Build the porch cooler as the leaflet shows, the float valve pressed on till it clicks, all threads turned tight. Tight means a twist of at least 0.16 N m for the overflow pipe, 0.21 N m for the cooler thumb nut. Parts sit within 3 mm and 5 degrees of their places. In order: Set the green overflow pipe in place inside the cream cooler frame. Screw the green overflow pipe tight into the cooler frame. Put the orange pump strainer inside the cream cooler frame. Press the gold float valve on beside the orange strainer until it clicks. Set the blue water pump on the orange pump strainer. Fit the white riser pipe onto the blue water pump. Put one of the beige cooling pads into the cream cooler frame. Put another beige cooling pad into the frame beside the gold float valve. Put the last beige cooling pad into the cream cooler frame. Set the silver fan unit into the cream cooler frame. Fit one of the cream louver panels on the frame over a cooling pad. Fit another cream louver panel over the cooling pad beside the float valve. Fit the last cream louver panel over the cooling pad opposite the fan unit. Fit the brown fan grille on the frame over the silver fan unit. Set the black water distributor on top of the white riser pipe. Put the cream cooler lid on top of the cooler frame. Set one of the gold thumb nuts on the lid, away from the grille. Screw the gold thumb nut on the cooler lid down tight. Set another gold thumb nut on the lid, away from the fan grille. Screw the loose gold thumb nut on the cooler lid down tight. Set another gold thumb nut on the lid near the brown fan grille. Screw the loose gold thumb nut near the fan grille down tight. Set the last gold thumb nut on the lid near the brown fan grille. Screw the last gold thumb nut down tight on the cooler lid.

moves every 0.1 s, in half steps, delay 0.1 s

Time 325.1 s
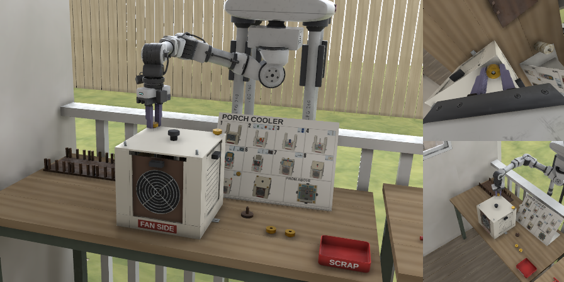C517 R457607628500600501568499574027e476550717

R500502500502586501500
R500502500502562501510
R500502500500536500508
R500502500500510500500
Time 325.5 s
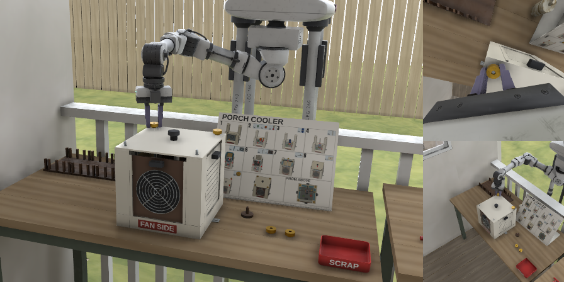C517 R457607628500600501598499521027e477546716

R500500500500462500500
R500498500500418500500
R500498500500394500500
R500500500500390500500
